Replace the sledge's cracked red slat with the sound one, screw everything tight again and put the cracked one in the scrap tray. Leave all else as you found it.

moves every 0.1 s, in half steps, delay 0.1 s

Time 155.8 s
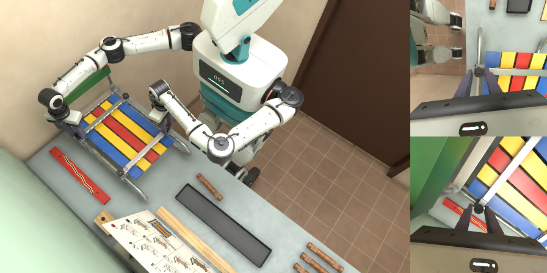C561 R368780404500600500598500481036e410717466 L461780415500600500452500412036e513719361

hold
hold
R500500500500454500500e501494503 L500500500500454500500
R500500500500408500500 L500500500500408500500
R500500500500392500500 L500502500500392500500
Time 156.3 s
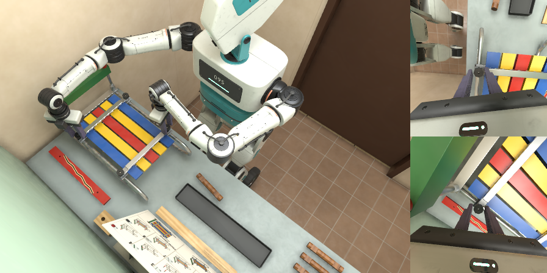C561 R368780404500600500600500495036e410716466 L461780415500600500464500407036e513719361

R500502500500390500500 L500502500500390500500
R500500500500388500500e501496503 L500500500500390500500
R500498500500390500500 L500500500500390500500
R500498500500390500500 L501500498500390500500
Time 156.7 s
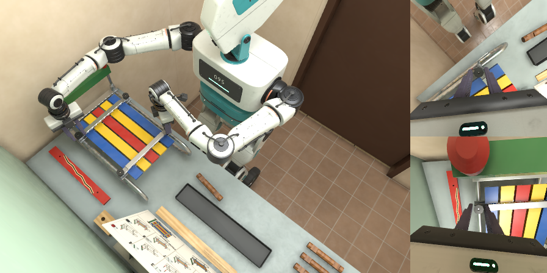C561 R368780404500600500571500571036e410716466 L461780415500600500544500410036e513720361

R500502500500390500500 L501500498500390500500e501500498
R500500500500390500500e500500500 L500500500500390500500
R500498500500390500500 L499498502500390500500
R500498500500390500500 L500500500500390500500
